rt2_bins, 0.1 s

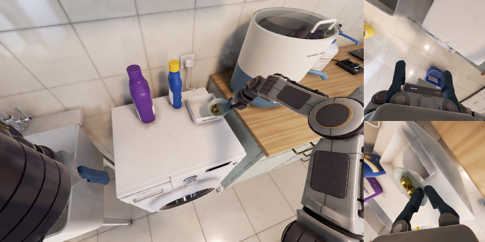R 471 -493 971, 40 15 -91, -60 -70 -38, 3. L 359 80 1218, 0 0 -100, 0 -100 0, 72. Base. Camera 220 -41 1488, 49 -33 -81, -57 -82 0

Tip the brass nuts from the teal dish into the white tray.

0 139 120 128 123 126 118 255 128 128 128 128 128 128 0 128 128 128
